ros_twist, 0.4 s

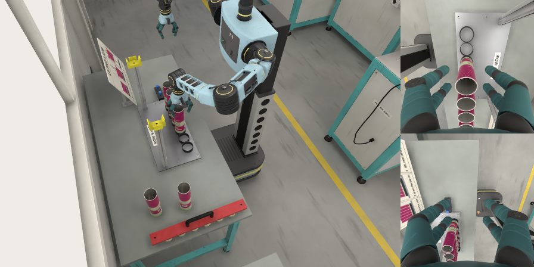R 314 -418 1071, 0 0 -100, -100 0 0, 59, tips 19 -38 131, 19 38 131, -19 38 131, -19 -38 131. L 417 110 991, 0 -1 -100, 100 0 0, 61, tips 19 39 131, 19 -39 131, -19 -38 131, -19 38 131. Base. Camera 653 1019 2079, -21 -55 -81, -94 35 0

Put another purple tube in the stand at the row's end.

right_twist: {linear: {x: 0.000, y: 0.001, z: 0.000}, angular: {x: 0.00, y: 0.00, z: 0.00}}
right_gripper: {position: 0.060}
right_thumb: {thumb_x: 0.000, thumb_y: 0.000, thumb_z: 0.000}
right_index: {index_x: 0.000, index_y: 0.000, index_z: 0.000}
right_middle: {middle_x: 0.000, middle_y: 0.000, middle_z: 0.000}
right_ring: {ring_x: 0.000, ring_y: 0.000, ring_z: 0.000}
left_twist: {linear: {x: 0.012, y: 0.226, z: 0.000}, angular: {x: 0.00, y: 0.00, z: 0.00}}
left_gripper: {position: 0.061}
left_thumb: {thumb_x: 0.000, thumb_y: 0.000, thumb_z: 0.000}
left_index: {index_x: 0.000, index_y: 0.000, index_z: 0.000}
left_middle: {middle_x: 0.000, middle_y: 0.000, middle_z: 0.000}
left_ring: {ring_x: 0.000, ring_y: 0.000, ring_z: 0.000}
cmd_vel: {linear: {x: 0.000, y: 0.000}, angular: {z: 0.000}}
